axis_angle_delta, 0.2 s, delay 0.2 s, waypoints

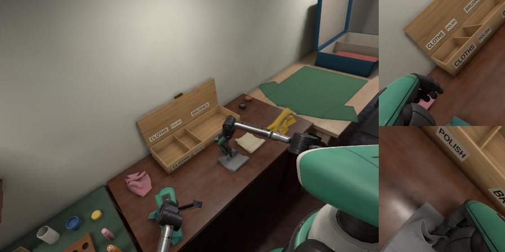R 592 -194 831, -50 -5 -86, 86 10 -51, 0, tips 16 40 125, 25 51 126, 4 49 125, -12 46 122, -28 88 110. L 533 218 928, 23 -9 -97, -91 33 -25, 80, tips 15 1 124, 21 -94 125, 3 -94 125, -13 -95 122, -28 -96 107. Base. Camera 97 329 1692, 65 -40 -65, -62 -77 -15

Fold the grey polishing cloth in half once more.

right position: 0.6 0.1 0.0; rotation: 0.00 -0.08 1.00 12.5; thumb: 0.2 2.4 -1.1; index: -0.5 -1.5 -0.6; middle: 0.0 -0.6 -0.3; ring: 0.0 0.0 0.0; little: 0.1 0.1 0.0
left position: -0.1 0.0 0.0; rotation: 0.29 0.88 -0.37 0.2; thumb: 0.0 0.0 0.0; index: 0.0 0.0 0.0; middle: 0.0 0.0 0.0; ring: 0.0 0.0 0.0; little: 0.0 0.0 0.0
base: 0.0 -0.1 0.0
